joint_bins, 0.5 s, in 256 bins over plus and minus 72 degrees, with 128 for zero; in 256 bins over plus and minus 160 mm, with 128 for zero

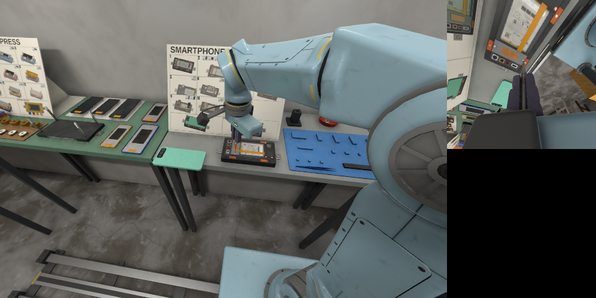R joints -29 4 5 102 -26 87 57, 388 212 101, 0 -1 -100, -75 -66 1, 7. Torso joints 257. Base. Head 8 46. Camera 20 196 426, 69 10 -72, 14 -99 0

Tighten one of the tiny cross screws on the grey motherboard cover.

132 127 133 129 128 126 36 2 128 128 128 128 128 128
